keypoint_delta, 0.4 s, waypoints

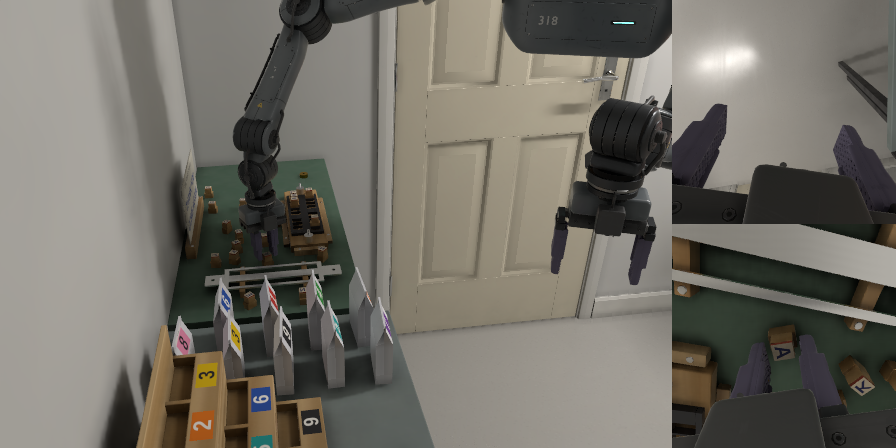R -183 737 1207, 0 100 0, -87 0 -50, 28. L 360 482 726, 0 100 0, -95 0 30, 94. Base. Camera 773, -1 48 87, 100 2 0

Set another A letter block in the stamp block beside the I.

R500500500484501491517501510 L500500500 B500500500
